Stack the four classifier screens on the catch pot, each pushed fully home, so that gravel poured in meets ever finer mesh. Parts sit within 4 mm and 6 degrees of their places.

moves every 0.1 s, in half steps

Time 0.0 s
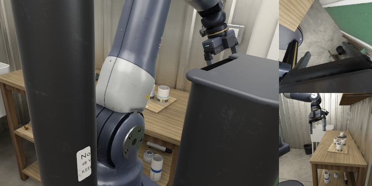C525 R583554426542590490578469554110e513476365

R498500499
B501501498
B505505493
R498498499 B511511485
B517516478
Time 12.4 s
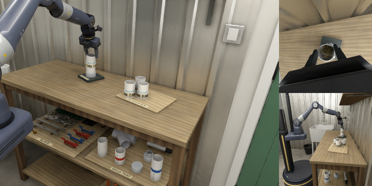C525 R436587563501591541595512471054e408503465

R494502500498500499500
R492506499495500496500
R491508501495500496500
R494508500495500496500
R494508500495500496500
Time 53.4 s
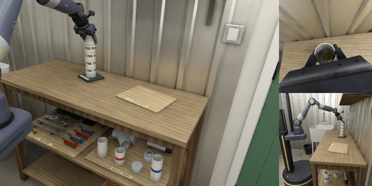C525 R435566566518578560596500471054e401491455

R499508497
R499514497
R499518497
R501524498
hold
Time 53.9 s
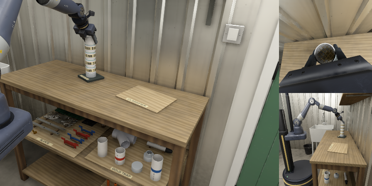C525 R435566566518578560596500471054e401491456

R501500498
hold
hold
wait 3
R499500497500500500523
hold
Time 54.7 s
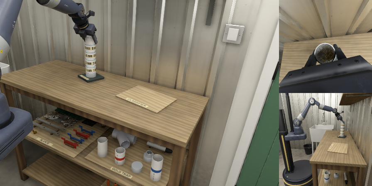C525 R435566566518578560596500471054e401490455

hold
hold
hold
hold
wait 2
R499492493500500500532
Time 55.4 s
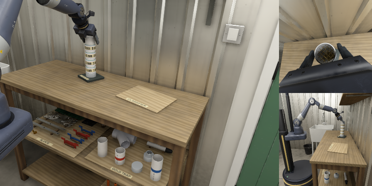C525 R435567566518578560596500471077e401491455

R496478483
R492464468
R487454453
R483452443
R478454432
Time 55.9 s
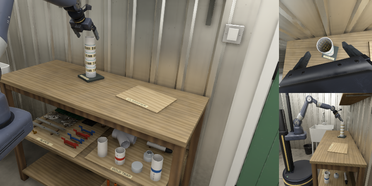C525 R432557557518578560596500471109e398483445

R479462431
R481468436
R484476446
R487484458
R492490473
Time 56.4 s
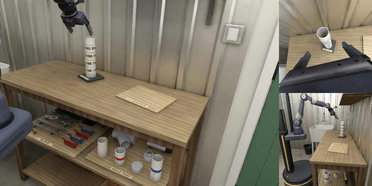C525 R427550541518578560596500471109e393475430

R496496488
R500498496
hold
hold
hold
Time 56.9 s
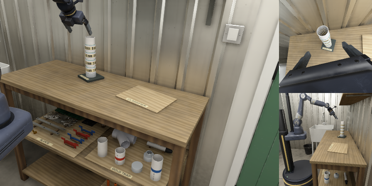C525 R427549540518578560596500471109e392474429

hold
hold
hold
hold
hold
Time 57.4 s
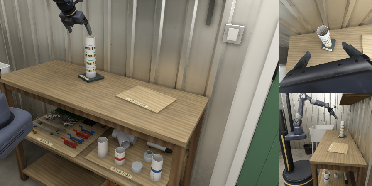C525 R427549540518578560596500471109e392474429

done
